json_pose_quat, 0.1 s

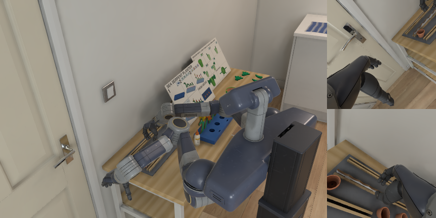R 645 -37 857, -1 0 -100, 98 19 -1, 22, tips 15 28 124, 24 65 125, 7 65 125, -10 41 66, -22 39 59. L 398 340 950, 0 0 -100, -100 0 0, 96, tips 15 12 123, 21 -106 124, 4 -106 125, -13 -107 122, -28 -104 102. Base. Camera -373 765 1891, 63 -55 -55, -69 -72 -5
{"right": {"position": [0.645, -0.037, 0.857], "rotation": [0.002, -0.636, -0.772, 0.003], "gripper": 0.022, "thumb": [0.015, 0.028, 0.124], "index": [0.024, 0.065, 0.125], "middle": [0.007, 0.065, 0.125], "ring": [-0.010, 0.041, 0.066], "little": [-0.022, 0.039, 0.059]}, "left": {"position": [0.398, 0.340, 0.950], "rotation": [0.000, -0.707, 0.707, 0.001], "gripper": 0.096, "thumb": [0.015, 0.012, 0.123], "index": [0.021, -0.106, 0.124], "middle": [0.004, -0.106, 0.125], "ring": [-0.013, -0.107, 0.122], "little": [-0.028, -0.104, 0.102]}, "base": [0.000, 0.000, 0.000]}

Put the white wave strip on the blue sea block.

{"right": {"position": [0.646, -0.019, 0.837], "rotation": [-0.002, -0.615, -0.788, 0.001], "thumb": [0.015, 0.029, 0.124], "index": [0.024, 0.066, 0.125], "ring": [-0.010, 0.041, 0.065], "little": [-0.021, 0.039, 0.059]}}
